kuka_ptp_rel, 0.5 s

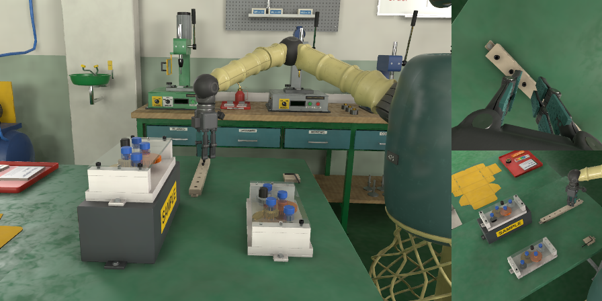R joints 125 54 49 107 106 74 20, 711 -332 916, 0 0 -100, -40 92 0, 30. Torso joints 552. Base. Camera 762 1029 1271, -9 -97 -25, -100 9 2

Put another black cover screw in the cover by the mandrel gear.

PTP_REL {A1 -0.04, A2 0.26, A3 -0.07, A4 -0.16, A5 0.13, A6 -0.03, A7 -0.56}
